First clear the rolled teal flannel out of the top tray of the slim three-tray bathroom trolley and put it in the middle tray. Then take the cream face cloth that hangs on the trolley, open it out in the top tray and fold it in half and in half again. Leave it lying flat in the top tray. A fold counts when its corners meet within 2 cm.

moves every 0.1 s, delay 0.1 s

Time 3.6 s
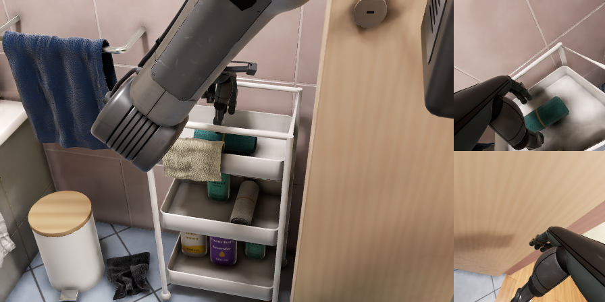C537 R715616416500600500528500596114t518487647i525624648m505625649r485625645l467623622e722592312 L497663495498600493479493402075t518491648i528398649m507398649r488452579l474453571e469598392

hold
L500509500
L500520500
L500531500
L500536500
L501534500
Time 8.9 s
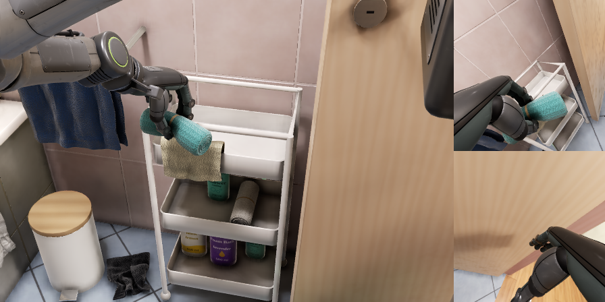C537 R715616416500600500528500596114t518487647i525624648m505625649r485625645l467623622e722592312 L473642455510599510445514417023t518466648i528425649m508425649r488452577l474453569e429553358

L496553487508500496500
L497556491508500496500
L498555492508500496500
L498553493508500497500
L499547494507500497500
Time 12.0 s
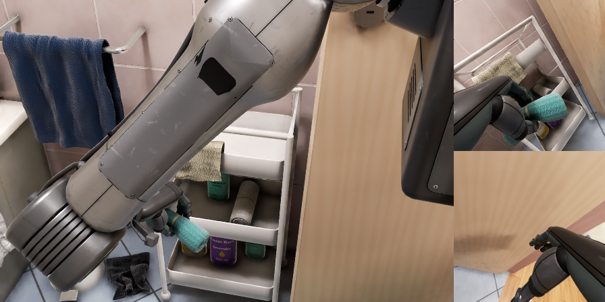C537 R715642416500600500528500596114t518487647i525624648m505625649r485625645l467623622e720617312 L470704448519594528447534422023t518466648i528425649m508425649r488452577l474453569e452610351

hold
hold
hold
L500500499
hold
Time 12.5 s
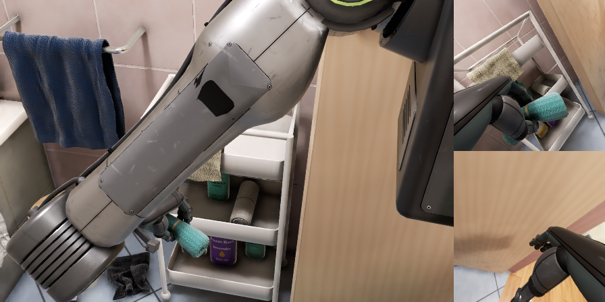C537 R715646416500600500528500596114t518487647i525624648m505625649r485625645l467623622e722622312 L470707448519594528447534422023t518466648i528425649m508425649r488452577l474453569e451614351

hold
L501504507503499498500
L503509517506498495500
L506515532510497491500
L509518544513496489500
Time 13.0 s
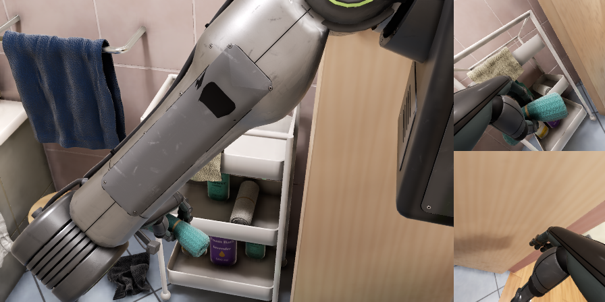C537 R715646416500600500528500596114t518487647i525624648m505625649r485625645l467623622e722622312 L471709450521593531449537423023t518466648i528425649m508425649r488452577l474453569e452616352

L511517554513495489500
L513514559511494491500
L515511562508493494500
L515509562505492497500
L514511556499492502500
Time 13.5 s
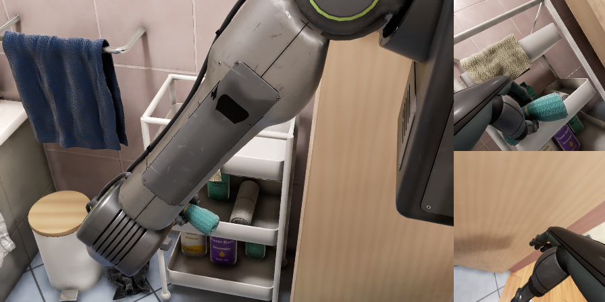C537 R715646416500600500528500596114t518487647i525624648m505625649r485625645l467623622e722622312 L476715472531583547461556427023t518466648i528425649m508425649r488452577l474453569e465628374

L512515548492492506500
L509519536487492509500
L506523527484493511500
L503524518484493510500
L502524512486494508500
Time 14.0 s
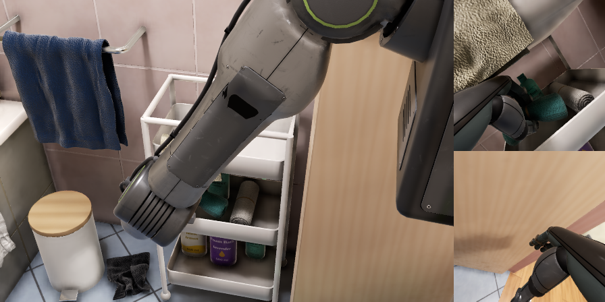C537 R715646416500600500528500596114t518487647i525624648m505625649r485625645l467623622e722622312 L480723491520589540465545418023t518466648i528425649m508425649r488452577l474453569e473632389

L500523507488495507500
L501519504490496505500
L500513502
hold
hold
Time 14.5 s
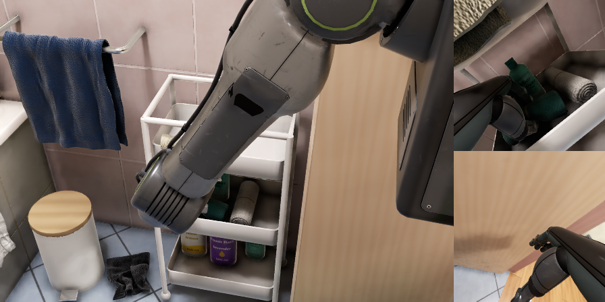C537 R715646416500600500528500596114t518487647i525624648m505625649r485625645l467623622e722622312 L480732494510596526468528409023t518466648i528425649m508425649r488452577l474453569e478633396

hold
hold
Lt500499500i500499500m500499500
Lt500505500i500493500m500493500r500500501l501501501
Lt500512500i500486500m500487500
Lt500513500i500486500m500486500r500500502
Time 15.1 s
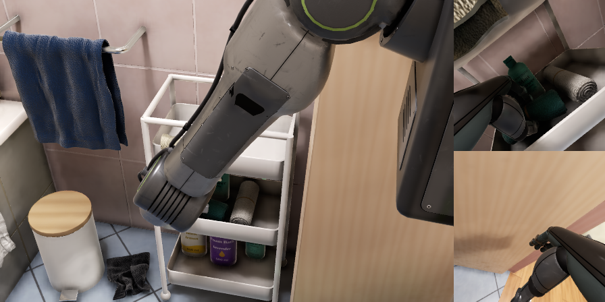C537 R715646416500600500528500596114t518487647i525624648m505625649r485625645l467623622e722622312 L480733494509596525468527409029t518468648i528421649m508421649r488452577l475453570e478633397

Lr500500501l500500501
hold
hold
hold
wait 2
L500494499502501499500
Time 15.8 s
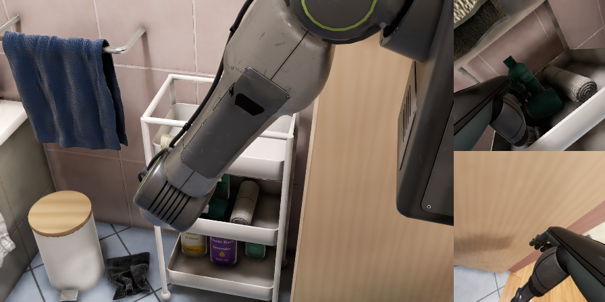C537 R715646416500600500528500596114t518487647i525624648m505625649r485625645l467623622e722622312 L480733494509596525468527409053t518480648i528409650m508409649r488452579l474454571e478633397

L499486499506502497500
L497476498511504495500
L496467496516505493500
L496464489518506491500
L495466476518507490500
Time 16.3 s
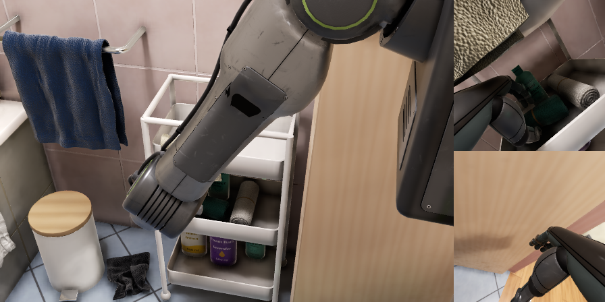C537 R715646416500600500528500596114t518487647i525624648m505625649r485625645l467623622e722622312 L480725493516592536466540415053t518480648i528409650m508409649r488452579l474454571e475632393

L493473462514508490500
L489481449507509491500
L486485441501510494500
L485484438495510497500
L486480440492510502500
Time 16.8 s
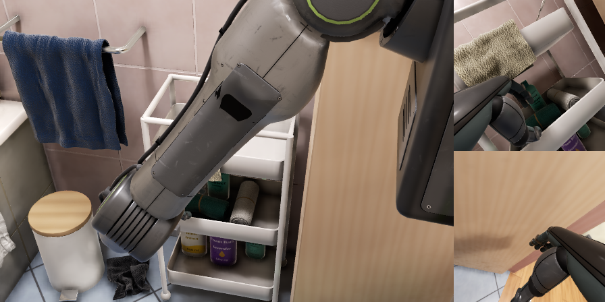C537 R715646416500600500528500596114t518487647i525624648m505625649r485625645l467623622e722622312 L477716479530584545463554424053t518480648i528409650m508409649r488452579l474454571e466629379

L488473447489509506500
L491466454488509510500
L493458460488509512500
L494451466487508513500
L496444476488506511500
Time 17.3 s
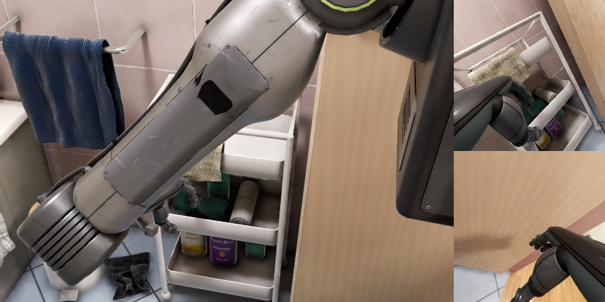C537 R715646416500600500528500596114t518487647i525624648m505625649r485625645l467623622e722622312 L472703455525593527447536423053t518480648i528409650m508409649r488452579l474454571e451616359

L499438486488504509500
L501435495489502507500
L502433500489501505500
L503433503489499504500
L504434505489498504500
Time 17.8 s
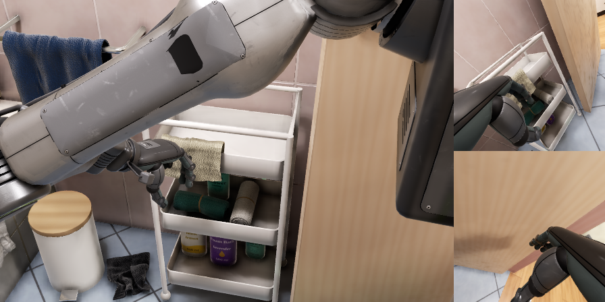C537 R715646416500600500528500596114t518487647i525624648m505625649r485625645l467623622e722622312 L470678450514599509440516422053t518480648i528409650m508409649r488452579l474454571e433590355

L505437509490497504500
L506441512490495505500
L507446515491493505500
L508452518493491505500
L508456520494490504500
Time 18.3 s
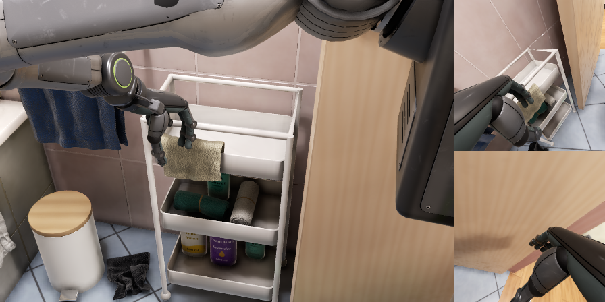C537 R715646416500600500528500596114t518487647i525624648m505625649r485625645l467623622e722622312 L471653454506600496444500417053t518480648i528409650m508409649r488452579l474454571e421558370

L509463524495488504500
L510470531497484505500
L511480537500481506500
L511490540503479505500
L510500534506480504500
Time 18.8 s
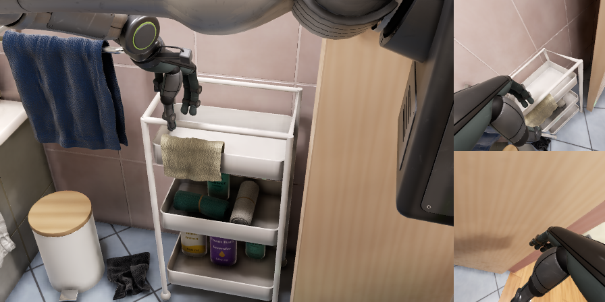C537 R715646416500600500528500596114t518487647i525624648m505625649r485625645l467623622e722622312 L475641466500600491462492408053t518480648i528409650m508409649r488452579l474454571e421544385

L506509522508485501500
L503512510508490500500
L502509502
hold
L501501499
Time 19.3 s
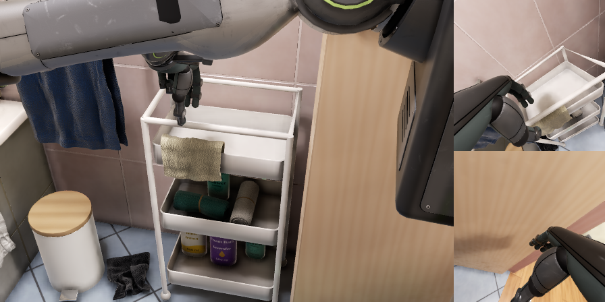C537 R715646416500600500528500596114t518487647i525624648m505625649r485625645l467623622e722622312 L477644474500600500479500402053t518480648i528409650m508409649r488452579l474454571e423565382

hold
hold
L500506499t500496500i500502500m499502500
L500512499t500493500i500506500m499506500
L500515499t500493500
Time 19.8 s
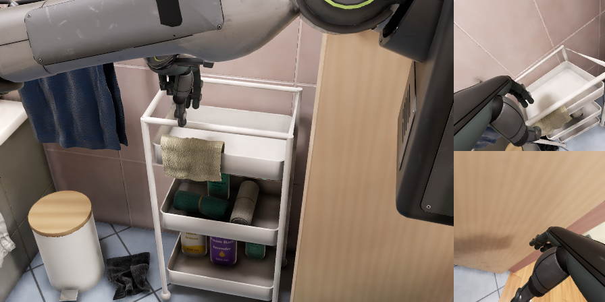C537 R715646416500600500528500596114t518487647i525624648m505625649r485625645l467623622e722622312 L477645474500600500479500402050t518478648i528410650m508410649r488452579l474454571e423567381

L500513499t500495500i500506500m500506500
L500508499t500497499i500502499m500501499
Lt500493498i499504499m500503499r500500498l501500498
L501501499t500499500i500501500m500501500r501500500l501500500
Lt500496500i500503500m500503500r500500499l500500499
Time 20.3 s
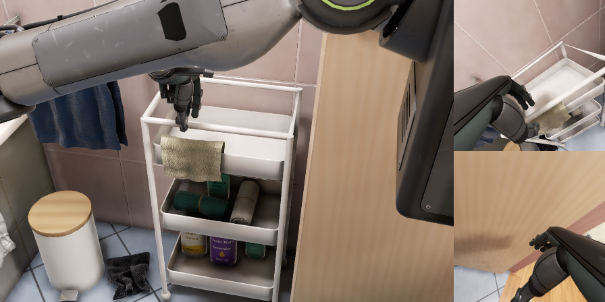C537 R715646416500600500528500596114t518487647i525624648m505625649r485625645l467623622e722622312 L477650474500600500479500402034t518469647i528418649m507416649r488452578l475454570e425575379

Lt501493499i500505499m500505499r500500497l500499497
Lt500502500i500499500m501500500r499500501l500500501
hold
Lm500497501l500500502
Lt500497500i500503500m500503500
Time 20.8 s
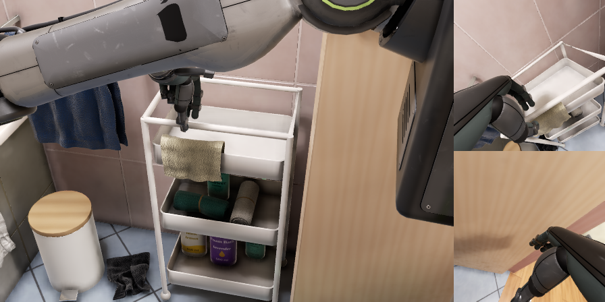C537 R715646416500600500528500596114t518487647i525624648m505625649r485625645l467623622e722622312 L477650474500600500479500402034t518470648i528418649m508418649r488452578l475454571e426575379

Lt500496500m500505500
Li500504500m500505500
Lt500497500i500504500m500505500
Lt500497500i500504500m500505500
Li500504500m500505500
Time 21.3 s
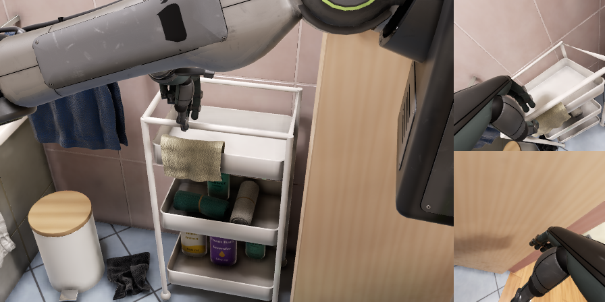C537 R715646416500600500528500596114t518487647i525624648m505625649r485625645l467623622e722622312 L477650474500600500479500402025t518466648i528423649m508424649r488452579l474453571e426575379

Lt500497500i500504500m500505500
Lt500497500i500504500m500505500
Lt500497500i500504500m500506499
Lt500497500i500505500m500507499
Lt500497500i500505500m500502499
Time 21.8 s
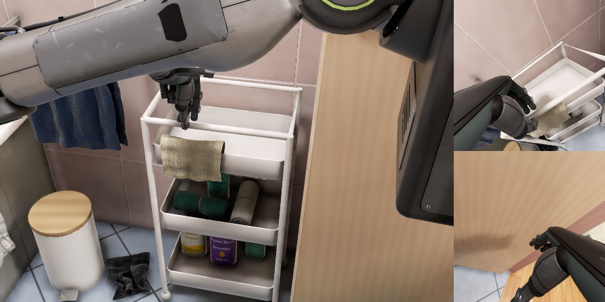C537 R715646416500600500528500596114t518487647i525624648m505625649r485625645l467623622e722622312 L477650474500600500479500402016t518461648i528428649m508428650r488452579l474453571e426575379

Lt500497500i500506500
Lt500496501i500507500
Lt500496500i500503499
Lt500495500
Lt499493499
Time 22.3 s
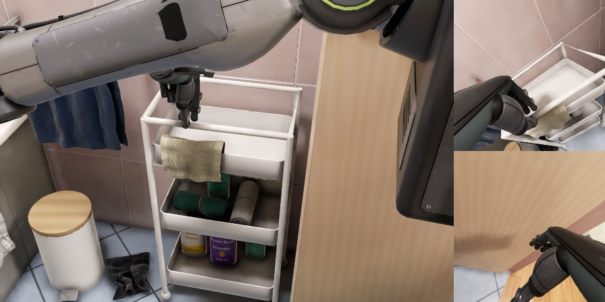C537 R715646416500600500528500596114t518487647i525624648m505625649r485625645l467623622e722622312 L477649474500600500479500402011t518458649i529430651m508428649r488452579l474453571e426575379

hold
Lt500497499i499503499
Lt500494498i498506499m499504499r500500499
Lt501490497i498508498m499506498r500500496l501500497
hold
Lt501490497r500500496l501499497
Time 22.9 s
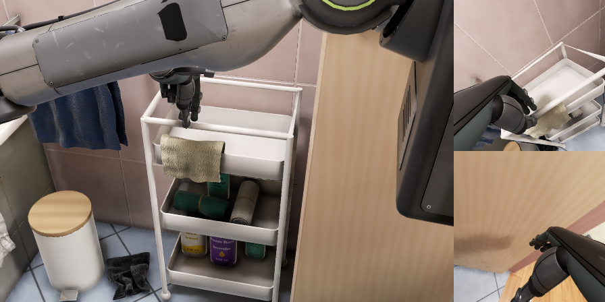C537 R715646416500600500528500596114t518487647i525624648m505625649r485625645l467623622e722622312 L477649474500600500479500402008t518456648i529430650m507430649r488452577l475453569e426575379

Lr500500497l501499497
Lr500500497l501499497
Lr500499497
Lr500499497l500500497
Lr500499497
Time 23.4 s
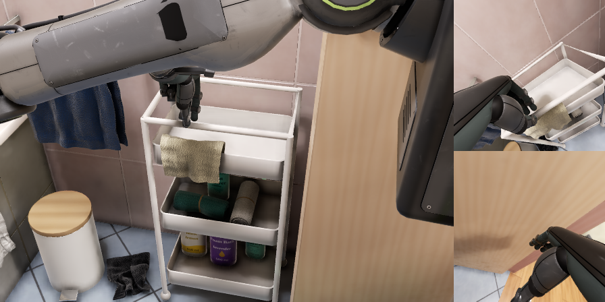C537 R715646416500600500528500596114t518487647i525624648m505625649r485625645l467623622e722622312 L477649474500600500479500402007t518455648i529430650m507430649r488452572l475452565e426575379

Lr500499497l500500497
Lr500499497l500499498
Ll500499498
L500497501498500500500r500499498l500499499
L500491505496500501500r499498499l500499499
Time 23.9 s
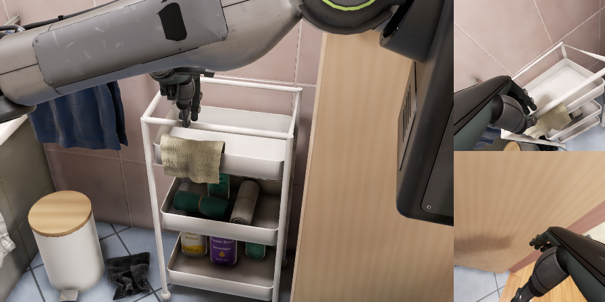C537 R715646416500600500528500596114t518487647i525624648m505625649r485625645l467623622e722622312 L477649474500600500479500402007t518455648i529430650m507430649r488451568l474451561e426575379

L501489511495500501500
L503491518493500502500r499498499
L505496522492500502500r500499499
L506502524492500502500
L506506521493500501500
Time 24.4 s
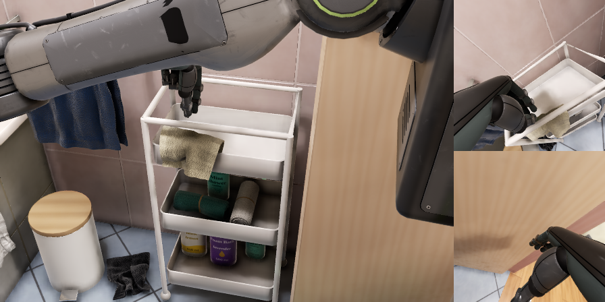C537 R715646416500600500528500596114t518487647i525624648m505625649r485625645l467623622e722622312 L478647480498600491479491403001t518452647i528434649m507432648r488449567l474450560e427577386

L505508516494500501500
L503506510
hold
hold
L500499500
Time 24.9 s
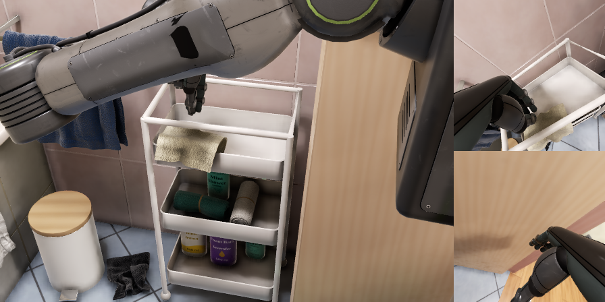C537 R715646416500600500528500596114t518487647i525624648m505625649r485625645l467623622e722622312 L480650485497599485479484403001t518452647i528434649m507432648r488449566l474450560e433588394

hold
hold
hold
hold
hold
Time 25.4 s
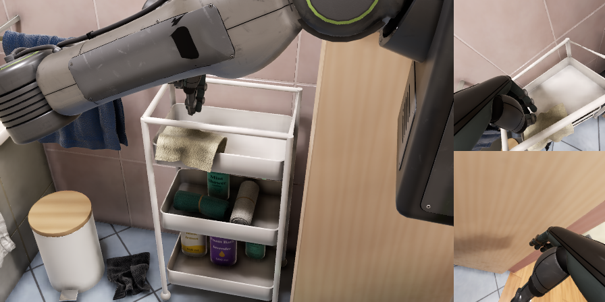C537 R715646416500600500528500596114t518487647i525624648m505625649r485625645l467623622e722622312 L479650485497599485480485403001t518452647i528434649m507432648r488449566l474450560e433588394

hold
hold
hold
hold
hold
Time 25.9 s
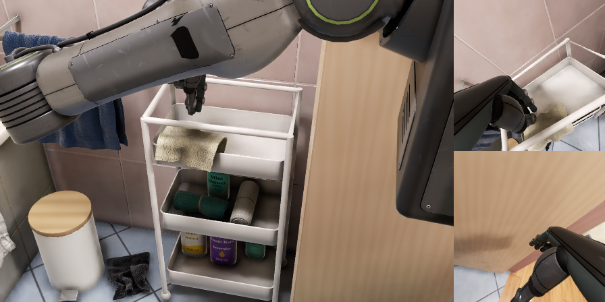C537 R715646416500600500528500596114t518487647i525624648m505625649r485625645l467623622e722622312 L479650485497599485480485403001t518452647i528434649m507432648r488449566l474450560e433588394

hold
hold
hold
hold
hold
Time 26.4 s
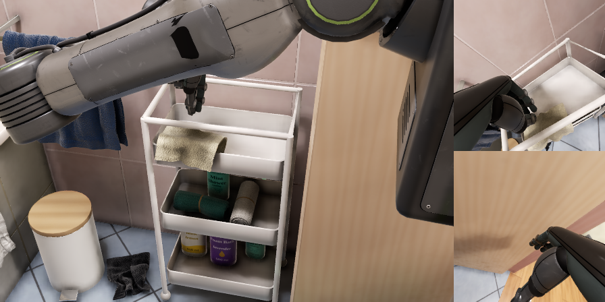C537 R715646416500600500528500596114t518487647i525624648m505625649r485625645l467623622e722622312 L479650485497599485480485403001t518452647i528434649m507432648r488449566l474450560e433588394

Lt500503500i500497500m500496501r500502503l501502502
Lt500515501i500487500m500488501r500502505l501502504
Lt500521501i500483500m500484501r500503510l501502507
Li500485500m500487500r500502509l500501505
Lr500501506
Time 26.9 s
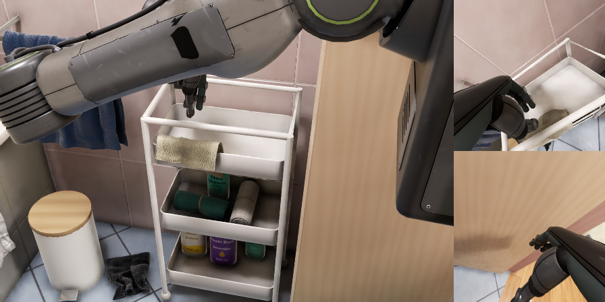C537 R715646416500600500528500596114t518487647i525624648m505625649r485625645l467623622e722622312 L479650485497599485480485403029t518467648i528420649m507420649r488452574l474453566e433588394

Ll500500502
Lr500500501
Lr500500501l501500502
Ll501500502
hold
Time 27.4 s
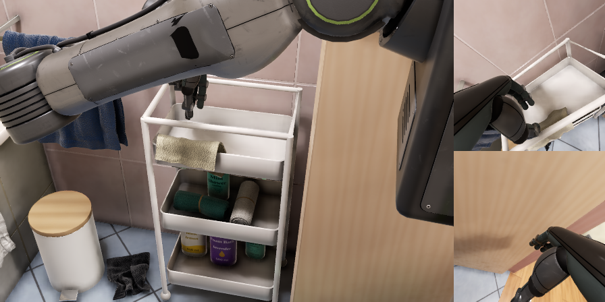C537 R715646416500600500528500596114t518487647i525624648m505625649r485625645l467623622e722622312 L479650485497599485480485403040t518473648i528415649m507415649r488452578l474453569e433588394

hold
L500496499501500500500l500501501
L499487497503500500500
L497480492506500499500
L493479480509500498500
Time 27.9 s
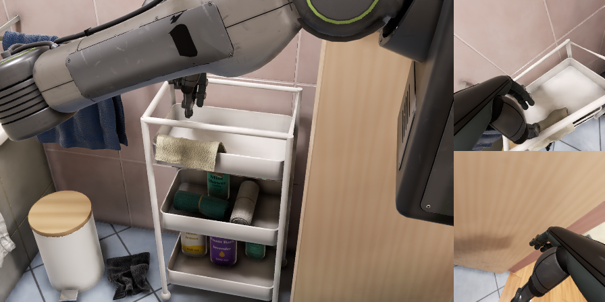C537 R715646416500600500528500596114t518487647i525624648m505625649r485625645l467623622e722622312 L479648485497599487480486403040t518473648i528415649m507415649r488452578l474454571e433587394

L490485470510500498500
L490497467509501498500
L493508472507501498500
L496516483
L498518491502500499500
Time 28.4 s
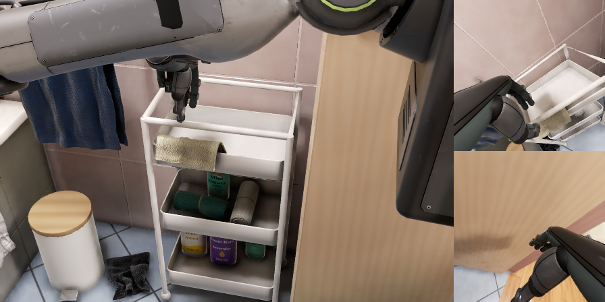C537 R715646416500600500528500596114t518487647i525624648m505625649r485625645l467623622e722622312 L476645475499600499479499402040t518473648i528415649m507415649r488452578l474454571e424568383

L499513497
hold
hold
hold
Lt500499500
Lt500495500i500504500m500503500
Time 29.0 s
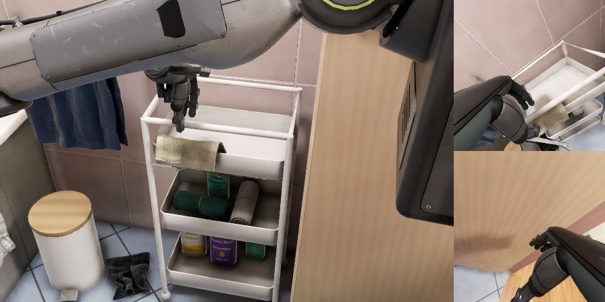C537 R715646416500600500528500596114t518487647i525624648m505625649r485625645l467623622e722622312 L475650474500600500479500402040t518473648i528415649m507415649r488452578l474454571e425573379

Lt500494500i500505500m500504500
Li500505500m500504500
Lt500495500i500505500m500505500
Lt500495500i500505500m500504500
Li500505500m500504500
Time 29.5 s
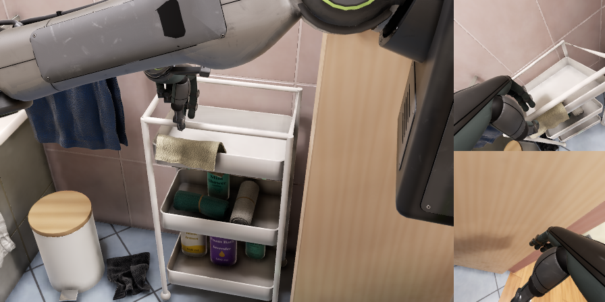C537 R715646416500600500528500596114t518487647i525624648m505625649r485625645l467623622e722622312 L475650474500600500479500402027t518466648i528422649m507421649r488452578l474454571e425573379

Lt500496500i500505500m500505500
Lt499495500i500505500
Li500505500m500505500
Lt500495500i500506500m500505500
Lt500495500i500506500m500505500
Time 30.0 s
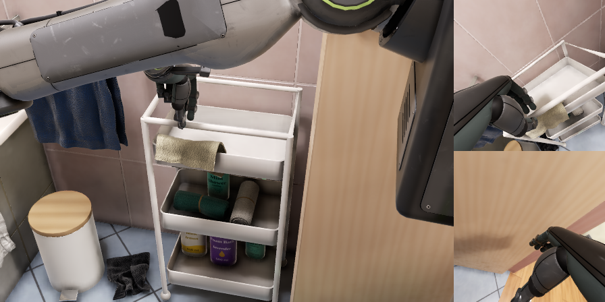C537 R715646416500600500528500596114t518487647i525624648m505625649r485625645l467623622e722622312 L475650474500600500479500402014t518460648i528428650m507427649r488452578l474454571e425573379

Lt500494500i500507500m500505500
Lt500493499m500506499
L500500498t501492499i499503498m500506499
Lt501495499m500507499
Li499507498m500502499
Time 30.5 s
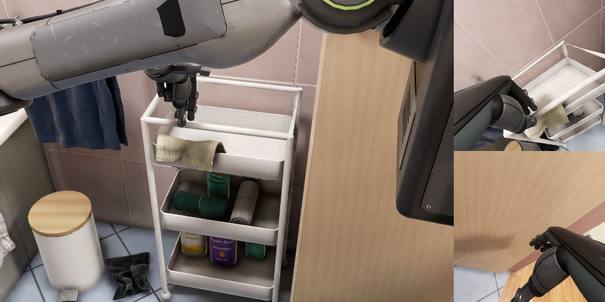C537 R715646416500600500528500596114t518487647i525624648m505625649r485625645l467623622e722622312 L475649475500600500479500402008t516457649i529431650m508431650r488452578l474454571e425573380

Lt502492498i499509499m500504498r500500499l501500499
Lt502488496i499510498m499506497r500500496l501499497
hold
Li498509497r500500496l501499497
Lr500500497l501499497
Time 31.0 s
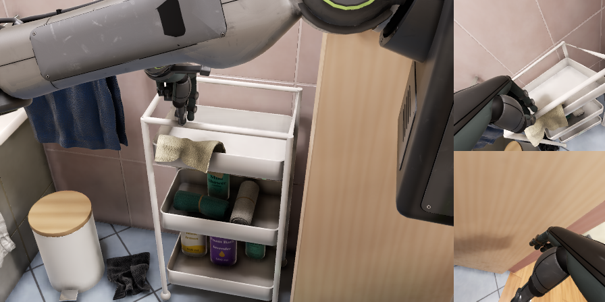C537 R715646416500600500528500596114t518487647i525624648m505625649r485625645l467623622e722622312 L476649475500600500479500402002t516453648i529434650m507432650r488452575l475453568e425572380

Lr500500497
Lr500500497l500500497
Lr500499497l500500497
Lr500499497
Lr500499497l500499497
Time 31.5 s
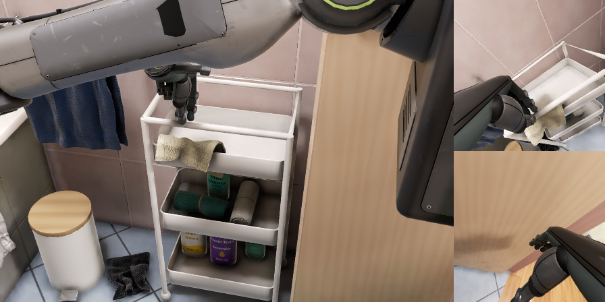C537 R715646416500600500528500596114t518487647i525624648m505625649r485625645l467623622e722622312 L476649475500600500479500402001t516453648i529434650m507432650r488452571l475452564e425572380

Lr500499497
L500499498
L500490500498503500500r499498498l500499499
L500480503496506501500
L501470508494510501500
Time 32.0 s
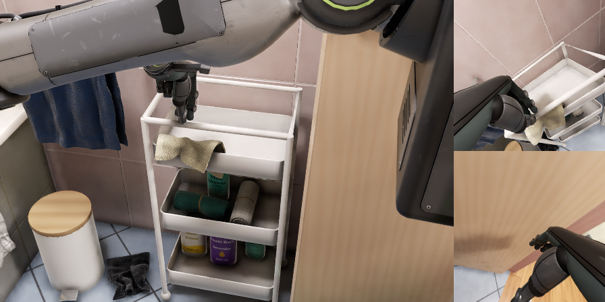C537 R715646416500600500528500596114t518487647i525624648m505625649r485625645l467623622e722622312 L475648474500600499478499403000t516452648i528437649m507433650r488450567l474451561e424571380

L503465512494514502500r500499499
L503470515494518502500
L503478516495522503500
L503487517497523502500
L503492517498524502500
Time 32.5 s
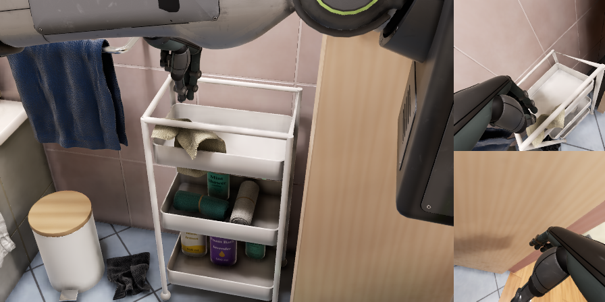C537 R715646416500600500528500596114t518487647i525624648m505625649r485625645l467623622e722622312 L476637480495600492456490411000t517453648i528438649m507433649r488449566l474450561e423558391

L503496516498524502500
L503498516499524502500
L503499516499524502500
L502499515499524503500
L502499515499524503500
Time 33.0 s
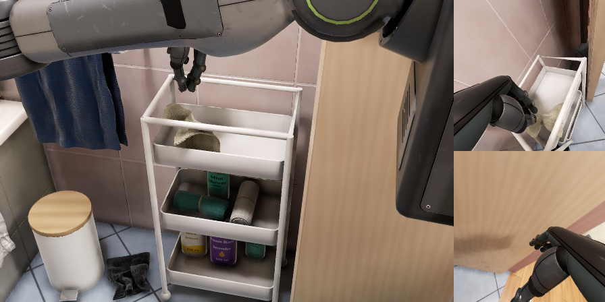C537 R715646416500600500528500596114t518487647i525624648m505625649r485625645l467623622e722622312 L477636487489599492429487431000t517453648i528438649m507434649r488449566l474450561e427568398

L501500514500524503500
L501500513500523503500
L501501512500523503500
L500501512501524503500
L500501512501524503500
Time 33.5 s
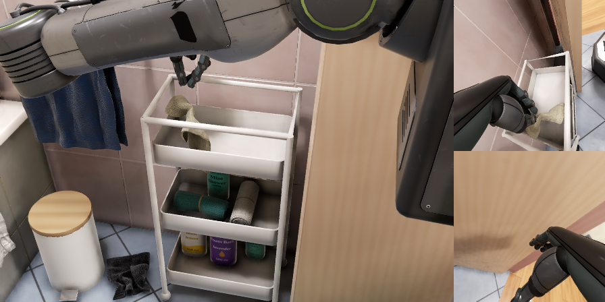C537 R715646416500600500528500596114t518487647i525624648m505625649r485625645l467623622e722622312 L477636493483598496411483458000t518452648i528438649m507434649r488449566l474450561e433578408

L500501512501524503500
L500502512501523504500
L500503511501523504500
L500505509501523504500
L501507507501523504500
